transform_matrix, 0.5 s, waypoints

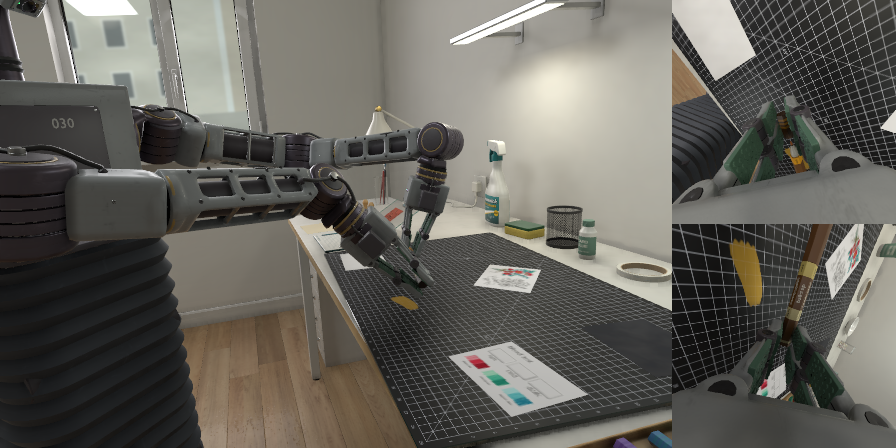R 624 321 78, 59 35 -73, 64 35 69, 15. L 541 499 83, -27 -13 -95, 83 47 -30, 14. Camera 887 -327 346, -53 82 -22, 84 53 -8
right matrix: -0.494 0.639 0.589 0.624 0.869 0.349 0.350 0.321 0.018 0.685 -0.728 0.078; gripper: 0.015
left matrix: -0.485 0.831 -0.272 0.541 0.875 0.467 -0.131 0.499 0.018 -0.302 -0.953 0.083; gripper: 0.014

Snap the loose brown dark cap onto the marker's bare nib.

right matrix: -0.494 0.640 0.589 0.625 0.869 0.349 0.350 0.321 0.019 0.685 -0.728 0.078; gripper: 0.000
left matrix: -0.487 0.828 -0.277 0.557 0.873 0.471 -0.128 0.469 0.024 -0.304 -0.952 0.084; gripper: 0.000
